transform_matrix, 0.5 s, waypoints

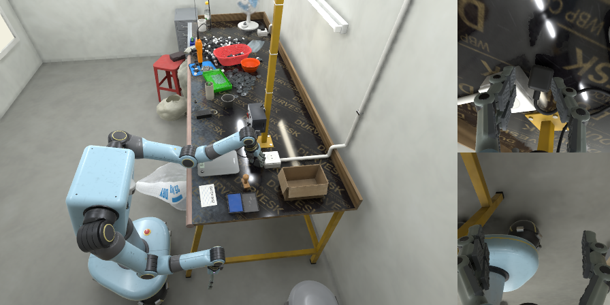R 465 -241 438, -24 0 -97, 0 -100 0, 104. L 763 167 814, 28 13 -95, -84 51 -18, 45. Camera 538 -746 1871, 6 68 -73, 99 -10 -1
right matrix: 0.971 -0.001 -0.239 0.465 -0.001 -1.000 -0.001 -0.241 -0.239 0.001 -0.971 0.438; gripper: 0.104
left matrix: -0.459 -0.844 0.278 0.763 -0.853 0.506 0.128 0.167 -0.249 -0.178 -0.952 0.814; gripper: 0.045

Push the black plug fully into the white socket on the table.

left matrix: -0.491 -0.854 0.174 0.763 -0.858 0.508 0.071 0.175 -0.148 -0.114 -0.982 0.777
